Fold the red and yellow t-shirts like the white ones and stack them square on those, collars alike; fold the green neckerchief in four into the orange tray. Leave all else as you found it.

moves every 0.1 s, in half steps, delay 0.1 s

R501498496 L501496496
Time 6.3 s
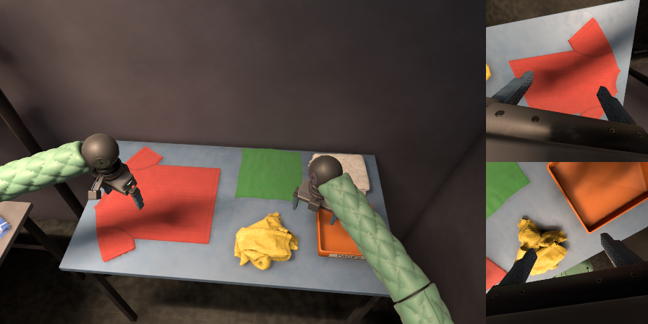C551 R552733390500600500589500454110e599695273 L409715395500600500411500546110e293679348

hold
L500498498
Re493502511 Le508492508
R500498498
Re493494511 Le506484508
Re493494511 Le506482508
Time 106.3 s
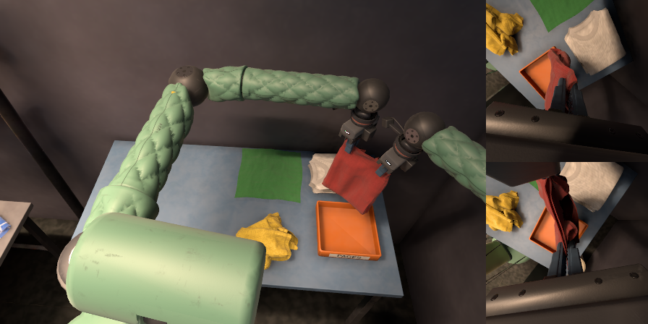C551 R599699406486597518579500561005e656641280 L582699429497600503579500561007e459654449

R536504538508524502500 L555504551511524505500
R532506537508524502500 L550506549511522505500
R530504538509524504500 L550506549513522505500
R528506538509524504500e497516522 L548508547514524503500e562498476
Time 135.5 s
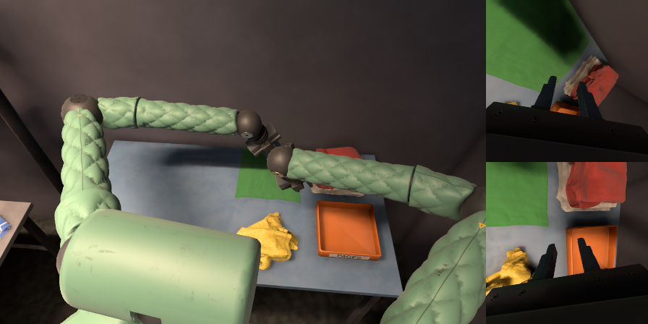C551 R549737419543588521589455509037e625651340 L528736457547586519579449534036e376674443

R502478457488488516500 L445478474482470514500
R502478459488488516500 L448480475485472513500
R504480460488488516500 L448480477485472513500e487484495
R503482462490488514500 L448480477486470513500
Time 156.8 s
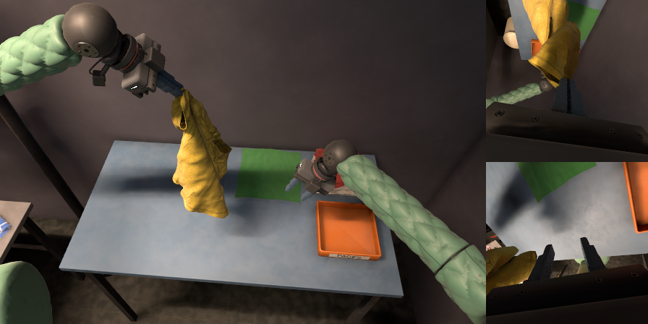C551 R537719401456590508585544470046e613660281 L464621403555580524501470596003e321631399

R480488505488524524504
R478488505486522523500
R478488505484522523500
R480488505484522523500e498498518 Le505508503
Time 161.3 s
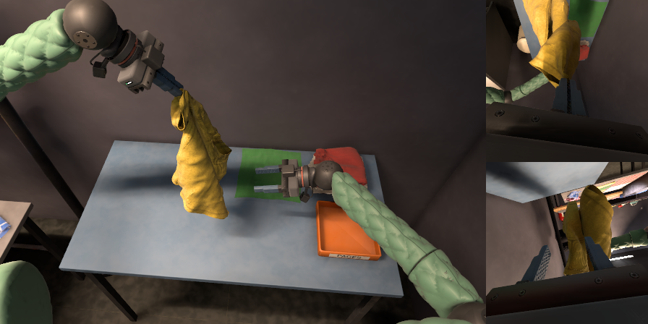C551 R507713410403521509491500400060e610679290 L464621403556581515517471594003e321634400

R480510491501500496500 L499496498500514500500
R479510493 L499496498500514500500
R479510493499500496500 L497498497500514500500
R479510493 L497498497500516500500
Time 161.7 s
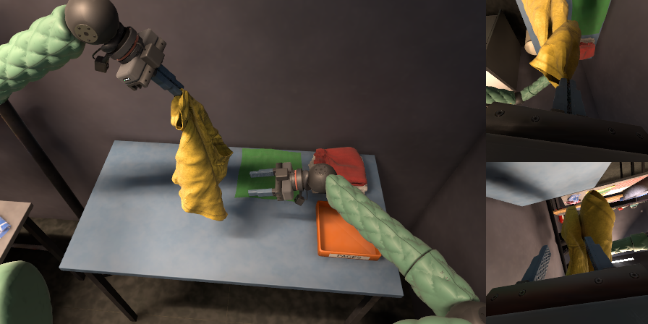C551 R502716408403523509491500400060e610680291 L464621403557582508528472592003e323637401

R479510493501500496500 L497496497500516498500
R477510492501500496500 L499496498500514498500
R477510492499500496500 L499496498500514498500
R477510492 L497496497500516498500
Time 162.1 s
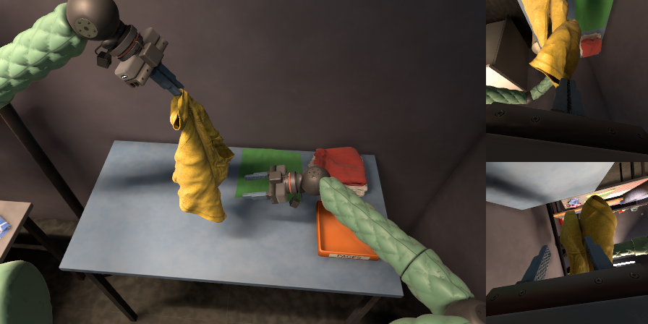C551 R498719407404526509491500400060e610681292 L464621403558582501538471588003e324640401

R479510493499500496500 L497498497498516500500
R480512491 L497498497498514500500
R479510493501500496500e496504517 L497496497500514498500
R479510493501500496500e495502519 L497496497501514496500e509516504
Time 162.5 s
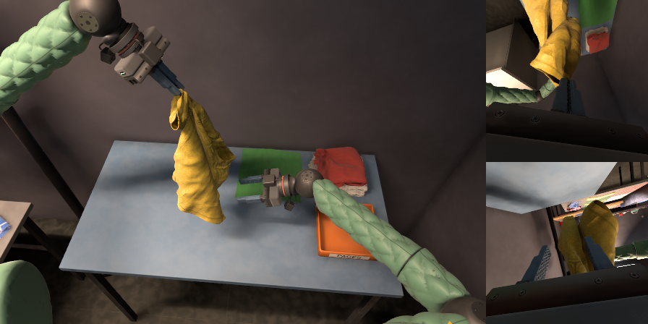C551 R494722406405529509491500400060e609682293 L464621403558581494548472583003e325643402

R479508493 L497496497501514496500
R483506494500500498500 L497496497500510498500
R489504495 L497498497500506500500
R495500497499500498500 L499498498500504500500
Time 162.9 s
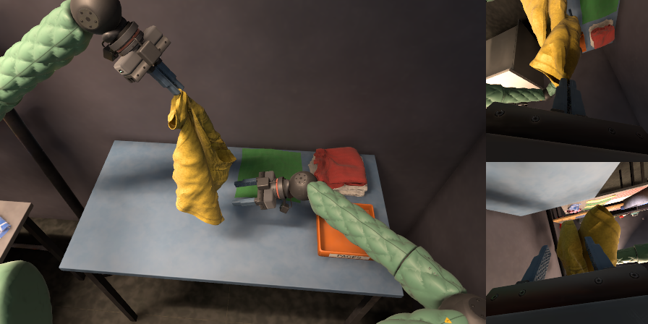C551 R490724405405530509491500400060e609682295 L463621403559580489554471579003e326645403

hold
L497496497
R497498497
hold
hold
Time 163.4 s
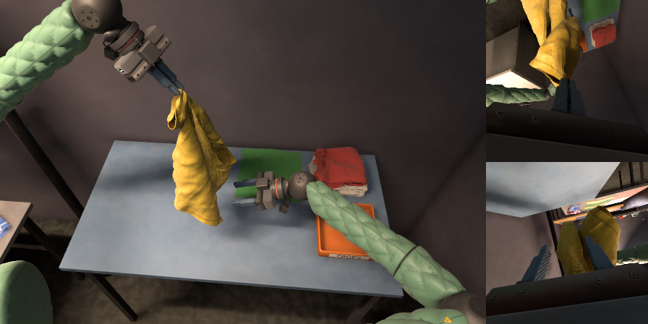C551 R490725405405531508491500400060e609682295 L463621403558580489555471578003e326645403

hold
R494496499
R492496498
hold
hold
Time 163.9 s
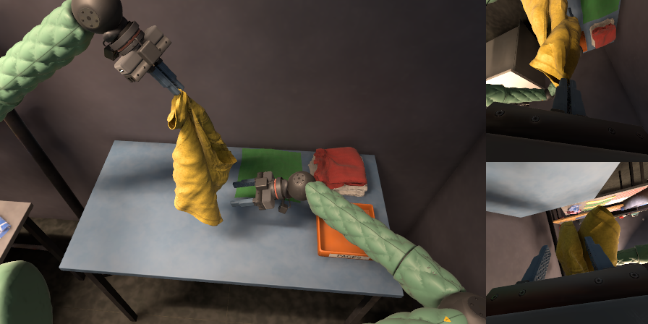C551 R489724405405531508491500400060e609682296 L464621403558580489555471578003e326645403

R486504499501500502497
R472512497
R459518498501500502500
R451520498501500504493
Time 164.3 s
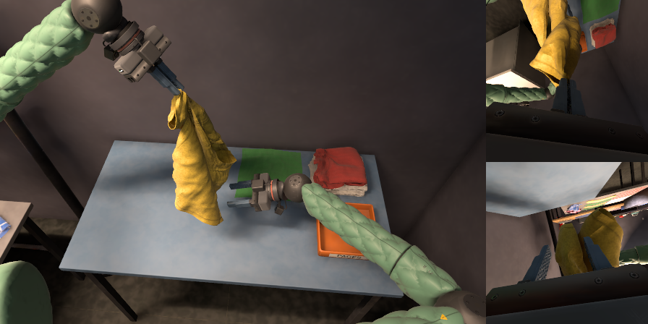C551 R485727405405530509491500400057e608683297 L464621403558580489555471578003e326645403

R447518499
R445514499500500502500
R444510501500502502500
R444510501e477542535
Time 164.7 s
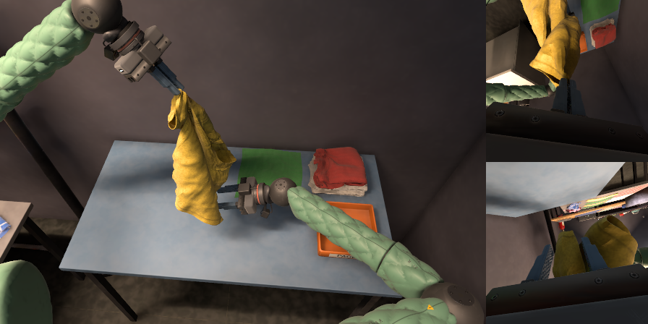C551 R474731405404527509491500400050e605689303 L463621403558580489555471578003e326645403

R444508503501500502500e477542535
R446506501
R456500502
R471498501
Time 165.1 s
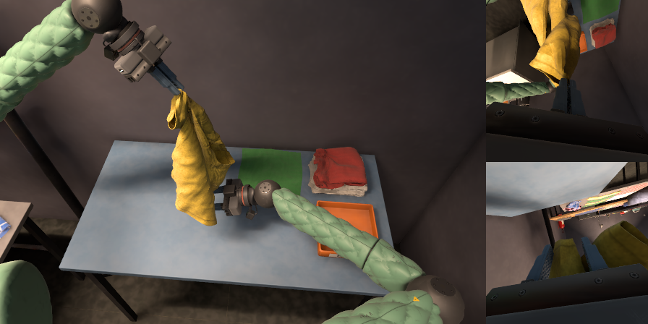C551 R464733406404526509491500400050e601695310 L464621403558580489555471578003e326645403

R486496499
hold
hold
hold
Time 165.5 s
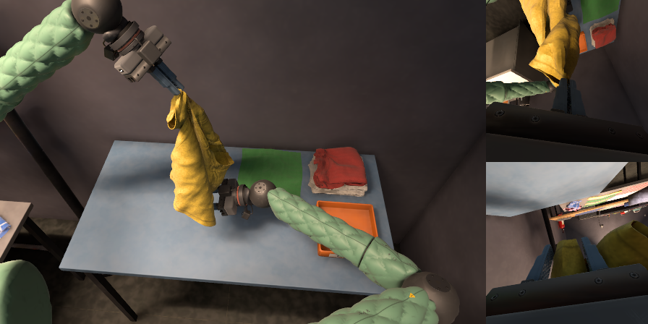C551 R460733406404526509491500400050e600696312 L464621403558580489555471578003e326645403

hold
hold
hold
hold
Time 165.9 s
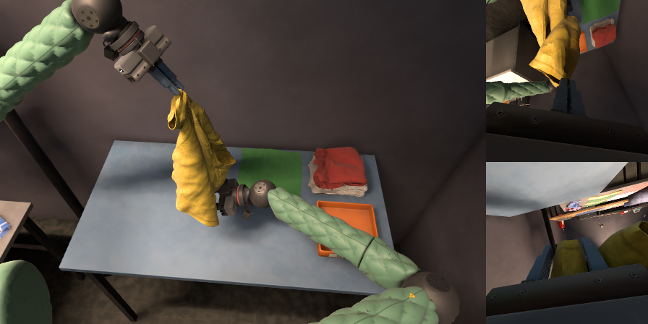C551 R460733406404526509491500400050e600696312 L463621403558580489555471578003e326645403

hold
hold
hold
hold
hold
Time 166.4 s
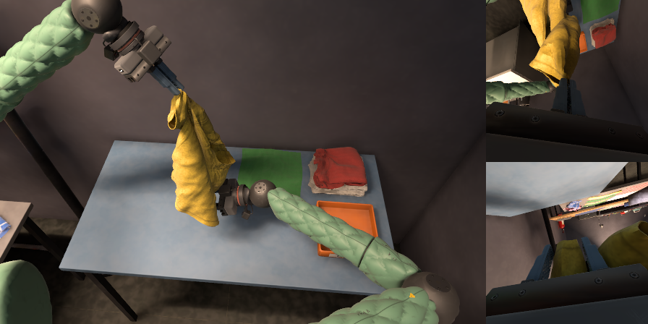C551 R460733406404526509491500400050e600696312 L464621403558580489555471578003e326645403

hold
hold
hold
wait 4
R494498499499500504500
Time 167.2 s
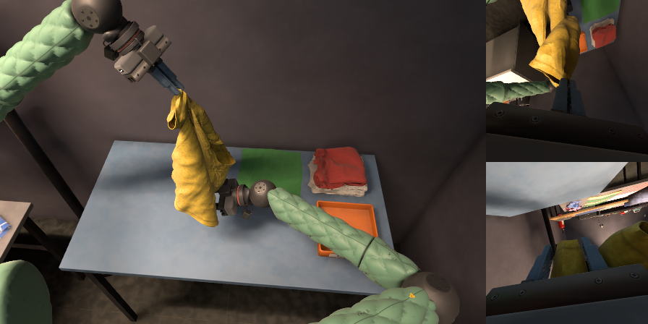C551 R460733406404526509491500400050e600696312 L464621403558580489555471578003e326645403

R492498498500500508500e490536500
R490498498501500511500e487550495
R490498498503500513500e483554496
R490496500502500515500e483554494
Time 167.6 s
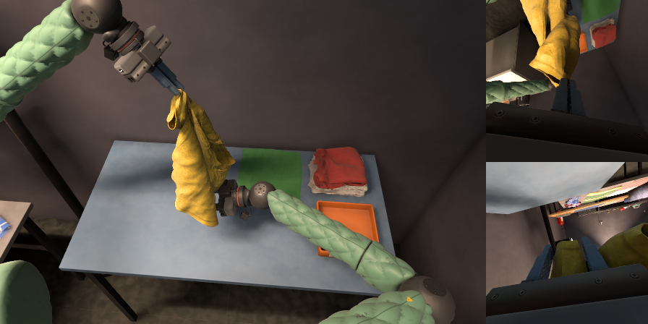C551 R459733406403521509491500400050e599701311 L463621403558580489555471578003e326645403

R490498500501500515500e481556493
R488498497501500515500e479556495
R488498497502500515500e479554493
R490496498501500513500e481548495
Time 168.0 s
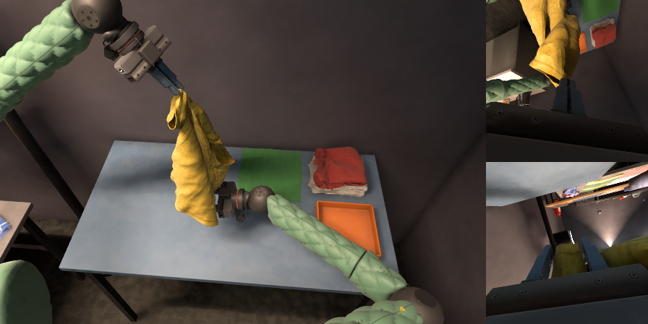C551 R457733406401510509491500400050e596711308 L463621403558580489555471578003e326645403

R494496499500502508500e483540496
hold
hold
hold
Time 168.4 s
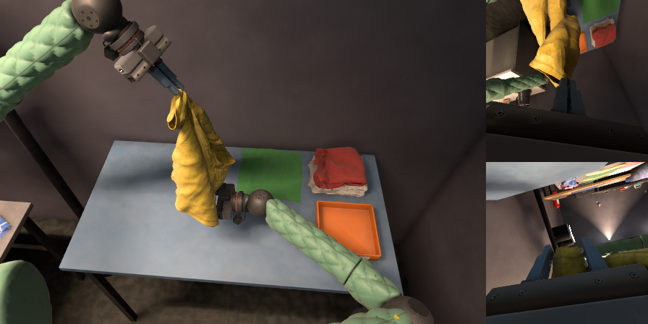C551 R456733406401504510490500400050e594718306 L463621403558580489555471578003e326645403

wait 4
R497498495500500500480
R497498495500500500490e490520500
R498498493500500500490e488524497
R498498493500500500490e488524497
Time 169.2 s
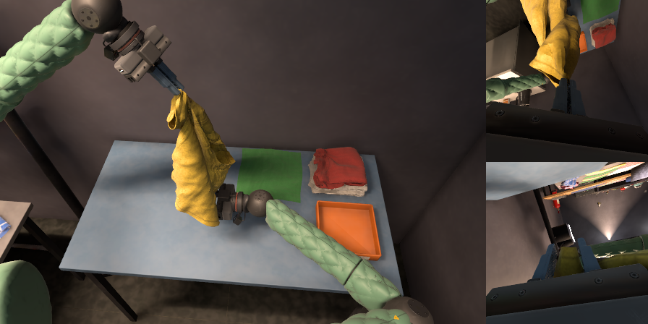C551 R456733406401504510490500400037e594719305 L464621403558580489555471578003e326645403

R497496495502500500490e488522499
R497498495500498500490e490520500
R497496497500500500490e491514504
R497498497500500500490e493510504
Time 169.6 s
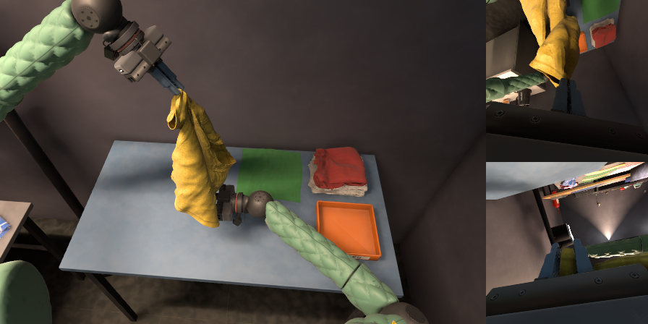C551 R456733405400503509491500400030e592722304 L464621403558580489555471578003e326645403

R499498498500500500492e495508505
R499496498500500498495
R499496498500500498493
R499496498500500500500
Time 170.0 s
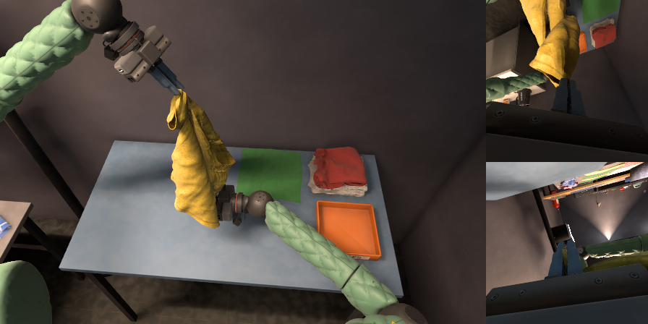C551 R456733405401504509491500400004e592723303 L464621403558580489555471578003e326645403

hold
hold
hold
hold
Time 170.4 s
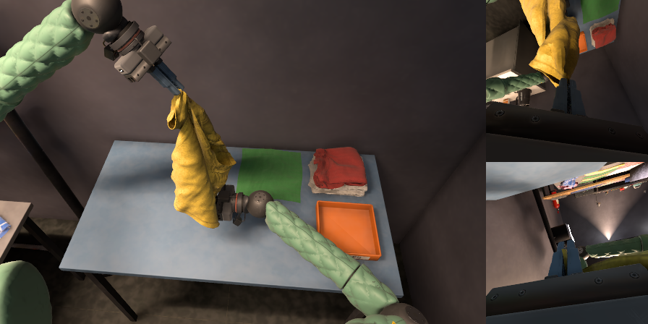C551 R456733405401504509491500400004e593723303 L464621403558580489555471578003e326645403

hold
hold
hold
R513496507501496496500e492508506 L495498495504502499500
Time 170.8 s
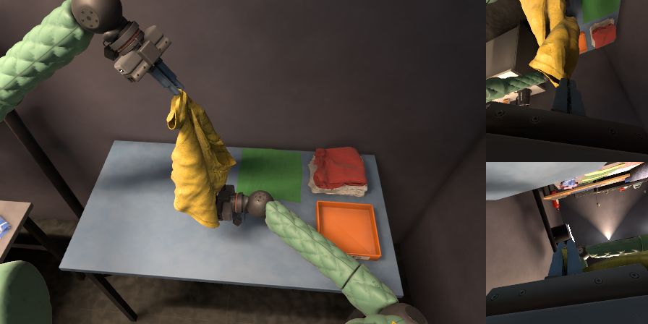C551 R456733405401504509491500400004e592723303 L464621403558580489555471578003e326645403

R527492515500492492500e491508510 L494502490508504500500
R542488523501490486500e498492518 L493504488514504503500
R549486527502488484500e501476531 L491506485517506504500
R552482531504486483500e502468535 L489504485517508504500
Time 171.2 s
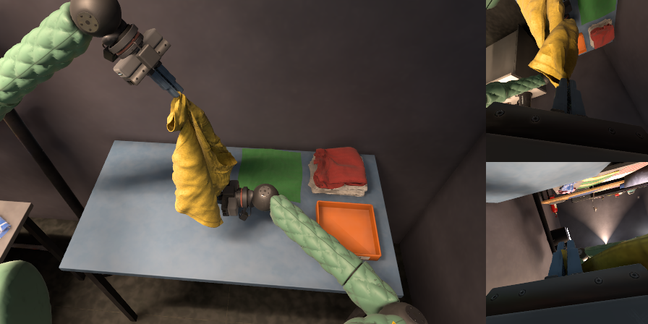C551 R462732408401509505495501400004e593722304 L463622402557581492557467575003e326644403

R548482530504486483500e499472539 L489508485517508504500
R548480532504486483500e496472542 L489508485517508504500
R547476534506484483500 L490508483519508505500
R543472535508484483500 L490508483519508505500
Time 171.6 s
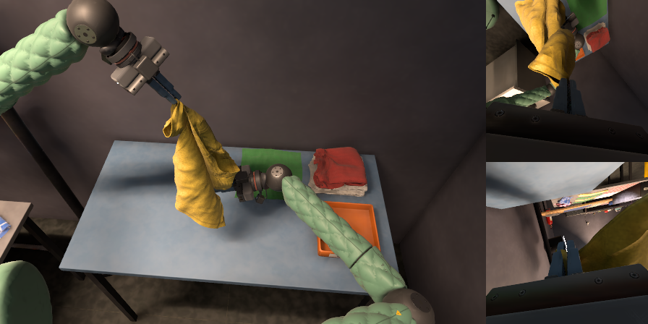C551 R472730414402520496505503400004e594714310 L462624400555584499562460568003e324643402

R542470537511484482500 L490510481519508505500
R540468539511484482500 L490510481519508507500
R536466538511484482500 L491510479521510507500
R530466538513482481500 L491510479521510507500
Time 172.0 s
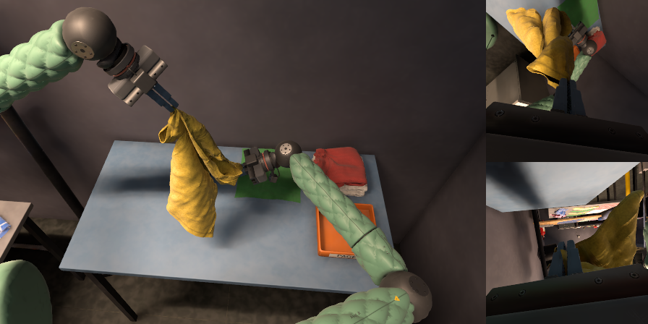C551 R482724422407533486517508402004e592708319 L460626397552585508568454557003e323640401

R525464539515482481500 L489512479518510509500
R521462538514482483500 L488512481518510509500
R518460537514482483500 L490512481518510509500
R514460536516484483500 L492512482518510509500
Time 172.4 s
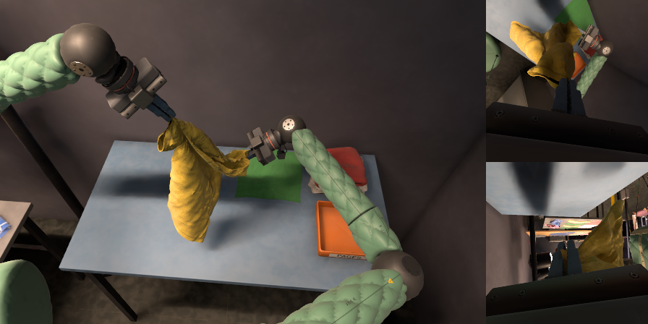C551 R490716432415548477533515407004e589702330 L458630392547587518575450543003e322638401

R507460537516484483500 L493512480517510508500
R504460536516482483500e467466560 L491510479517508508500
R500460535518482484500e469454560 L491512479516508510500
R498458534518482486500e471454552 L493512480514510510500
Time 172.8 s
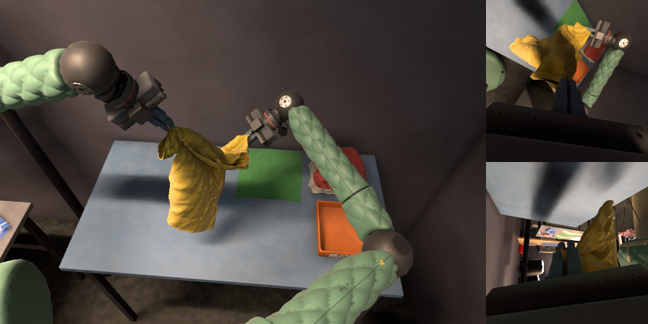C551 R492708441425561474547521414004e584695341 L457633389543587526581451531003e322635400

R494458532518484486500 L495510480515510508500
R492456533518484486500 L492510482515508508500
R488454532518484486500 L492512482512508509500
R487454530520484484500 L494512482512508509500
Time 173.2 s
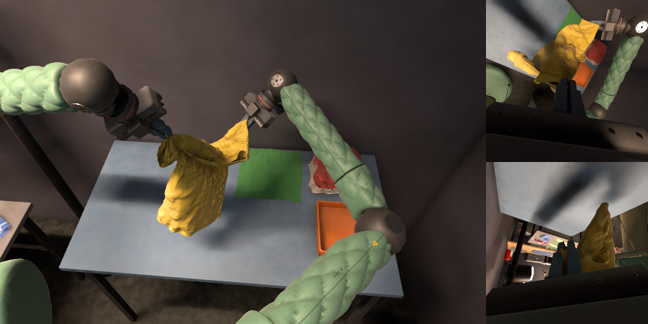C551 R492701448434570473558526423004e579686350 L456636386539586532586453521003e322632400

R485454527520484484500 L494510482512508509500
R483452527520484486500 L495510480512508509500
R481452528520484486500 L494510482510506509500
R481454526518484486500 L494510482510506509500
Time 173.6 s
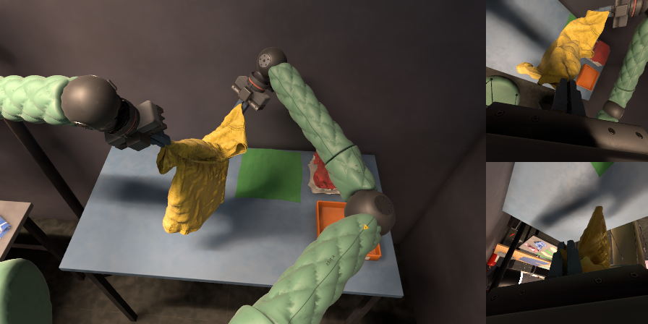C551 R489690456446581477571529437004e573678358 L455640382535585539590458511003e324630400

R477452527520484486500 L494510484510506509500
R475452525520484486500 L494510484510508509500
R473450524520484484500 L494510482510508509500
R475450525518486484500e458460535 L494510482508506508500
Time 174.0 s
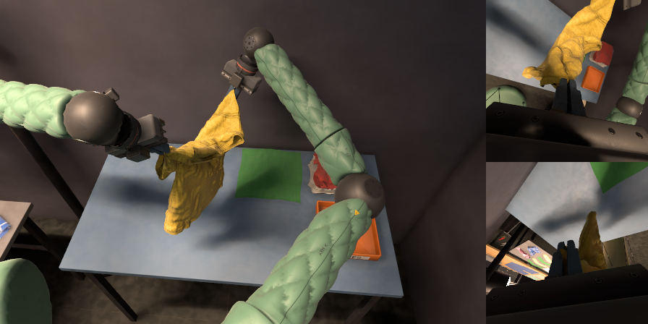C551 R485681462457589484581530450004e566671365 L455643379531584544593464503003e326627399

R473450524518486486500e459458533 L494508484508506508500
R471452524520484486500e459462531 L496508484508506508500
R470452521520484484500e457464531 L496510483508506508500e502496499
R470450523518484484500e453462532 L496510483508506508500e502496499
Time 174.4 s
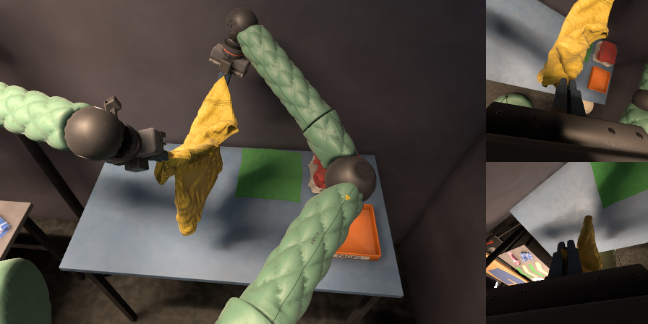C551 R480671468469595492589526464004e560661370 L454645376528583548595470497003e327625399

R468452523518486484500e454462530 L494508484508506508500
R468452521518486484500 L494510484508506508500
R466450520518484484500 L496510484508506508500
R464452522518484484500 L496510484506506508500e503492497
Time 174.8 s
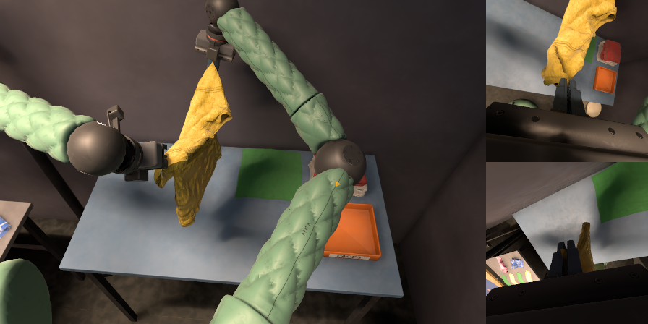C551 R473661473481598503595519477004e552652375 L453648373525582552597476491003e329622399

R464454520516486483500 L496508484506504508500e498480493
R474462514514490487500 L497504487504504507500e494476490
R482474508508492492500 L499502489503504505500e490482491
R491486504505496495500 Le489494495
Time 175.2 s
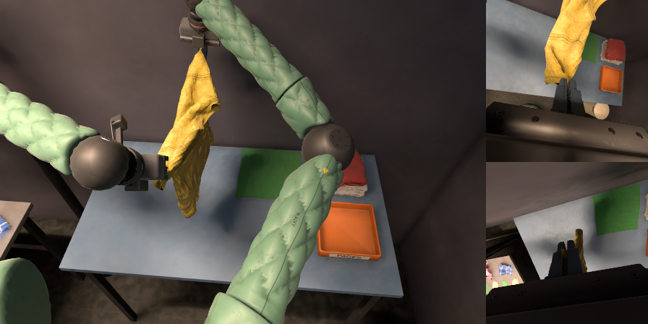C551 R467653477490599512599511489004e545644379 L453650371522581555597482487003e331615397

hold
R497498497
hold
hold
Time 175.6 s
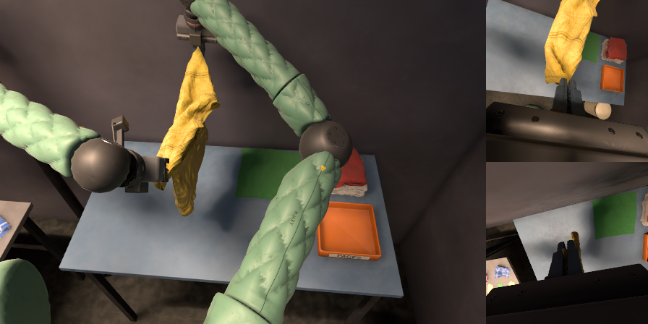C551 R466651478493599515599508491004e544642379 L453651370522581555598484485003e330613396

hold
hold
R497494497
L497498497
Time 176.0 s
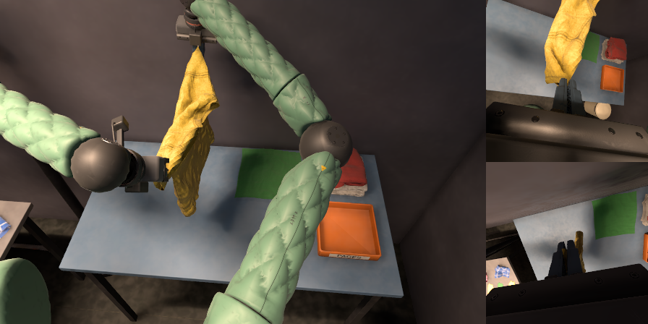C551 R466651478493599515599508491004e544642379 L453651370522581555598484485003e330613396

hold
hold
hold
hold
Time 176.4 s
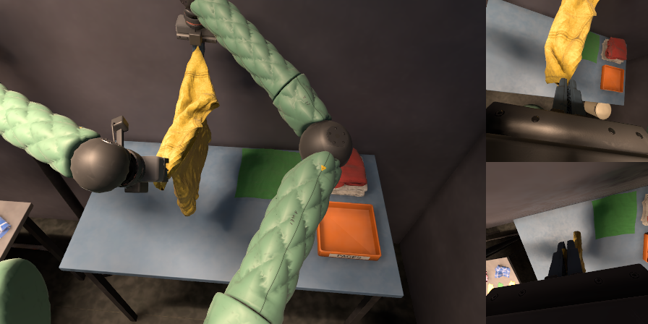C551 R466651478493599515599508491004e544642379 L453651370522581555598484485003e330613396

hold
hold
hold
hold
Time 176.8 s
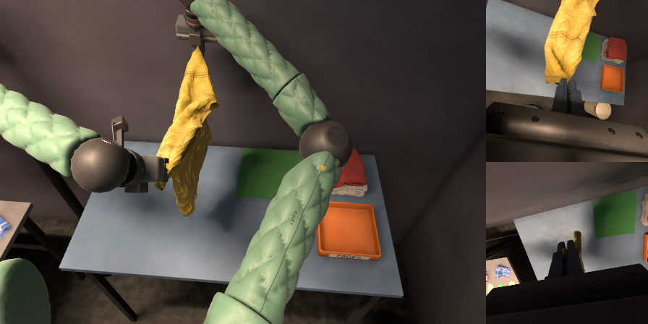C551 R466651478493599515599508491004e544642379 L453651370522581555598484485003e330613396

hold
hold
hold
hold
R501496496 L499496496
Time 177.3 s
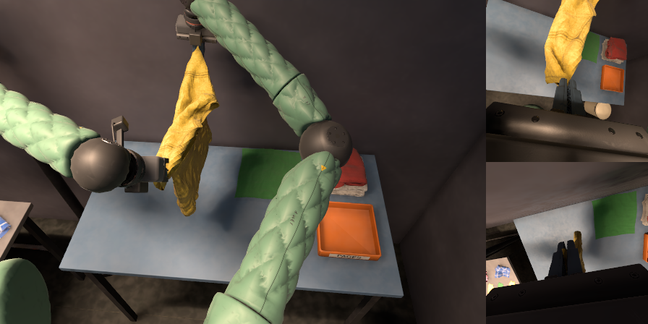C551 R466651478493599515599508491004e544642379 L453651370522581555598484485003e330613396

R508496494 L503496495 B501501502
R519496488500502500500 L511496490500502500500 B502502505
R529498484500504500500 L517498488500504500500 B503503508
R540498481500506500500 L523498483500504500500 B504504511
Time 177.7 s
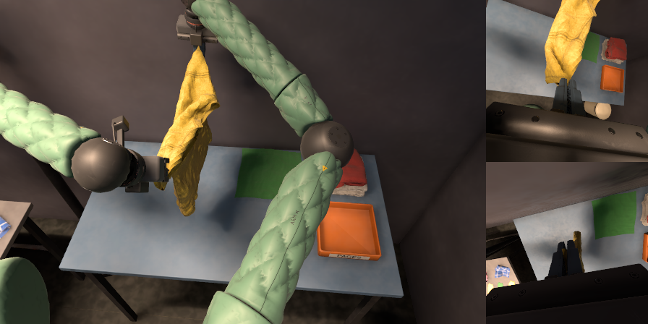C551 R466651478493599515599509491004e545643379 L453651370522581555598484485003e330612396

R548496479500506500500 L528498478500506500500 B504505514
R560496476500506500500 L535496476500508498500 B505505517
R565496469500506500500e544506474 L540496473500508498500 B506506518
R574496467500508500500 L544496472500508500500 B507507520
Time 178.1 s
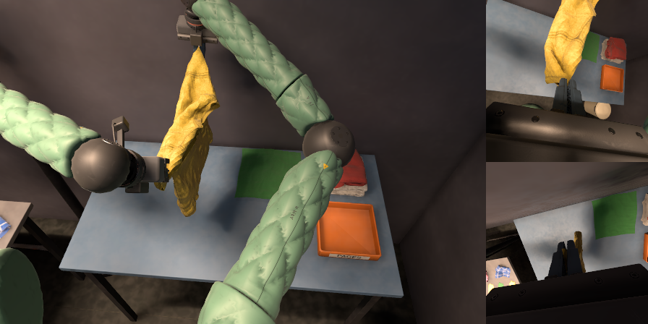C551 R466651478493599515599509491004e547645382 L453651370522580555597483485003e330611395

R578496466498508500500 L545498470500508500500 B508508522
R581496464498510500500 L547496468500508500500 B508508523
R578496466500510500500 L546498470500510500500 B507508523
R581494462500508500500e558508459 L549496467500510500500 B508508523
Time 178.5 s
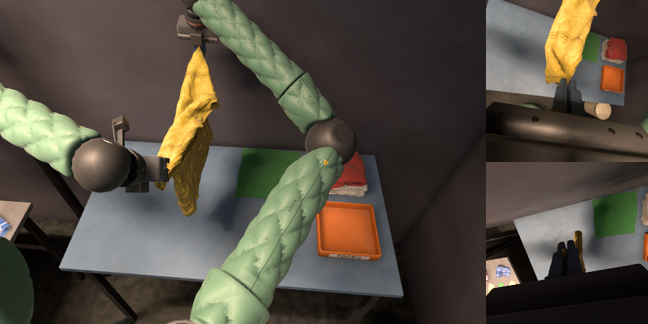C551 R466651478492599515599509491004e549646385 L453651370521581555598484486003e330610395

R581494462500508498500e553508462 L547496466500510498500 B508507522
R576496467500508498500e548512464 L545498470500508498500 B507507521
R570498468498508500500e543516467 L542498473500508500500 B506507520
R561496472498508500500e536510472 L535496476500508500500 B506506517
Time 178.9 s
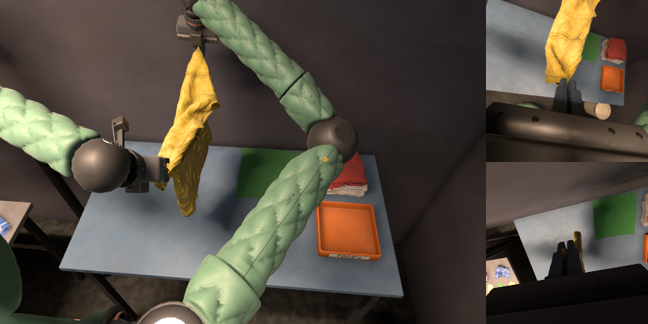C551 R466651478493599515599509491004e550648388 L453651370522580555598484485003e329608394

R551498476500506500500 L530498479500506500500 B505505515
R544496480500504500500 L525498481500504500500 B504504513
R535494484 L520496484500504500500 B504504510
R522496487500502500500 L514496487 B503503507
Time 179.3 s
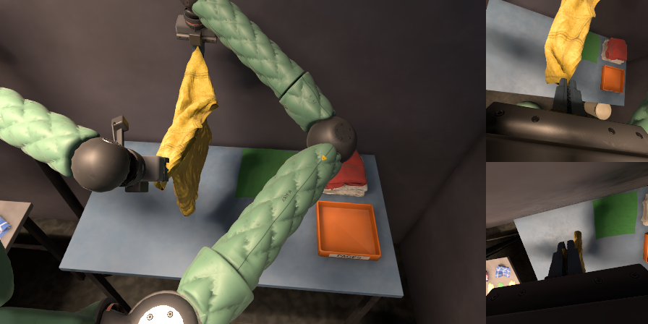C551 R465651478493599515599509492004e551649389 L453651371521581555598484486003e328607392

R510498494
R501496496
hold
L499498496
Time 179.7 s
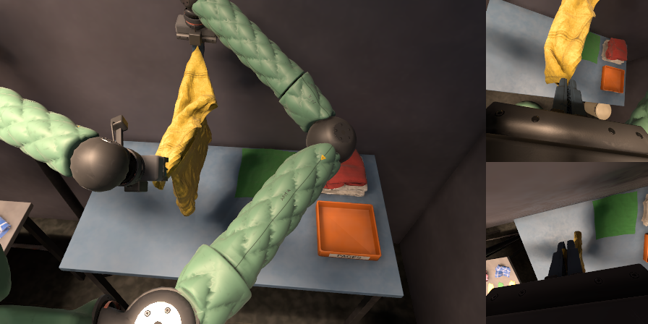C551 R465651479492599515599509492004e550649390 L452651371521581555598484486003e328607392

R497496497
hold
hold
hold
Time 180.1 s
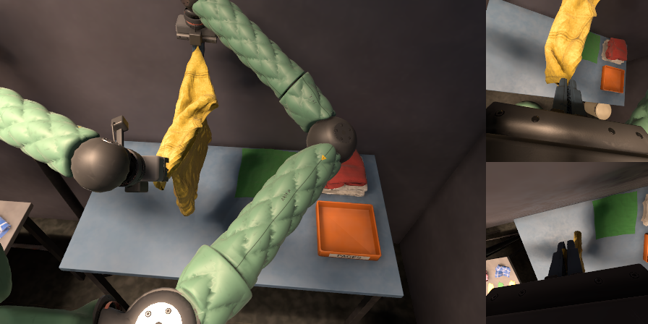C551 R465651479492599515599509492004e550649390 L453651371521581555598484486003e328607392

R508498500500500498500e500500500 L508500494
R518502502e503490497 L519502490498500501500
R528504505499500496500e509484490 L530504487495500505500
R533504508e506490493 L535504484493500504500
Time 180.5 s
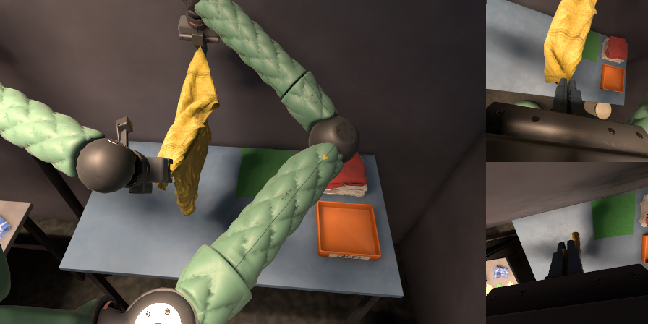C551 R467651479493599515599508492004e552648389 L455651370521581555598484486003e330607393

R533504508499502496500 L535506484495500503500
R531504508499502494500 L532506485495500503500
R531504510 L532506485493500504500
R533504510501500496500 L535504484493498504500
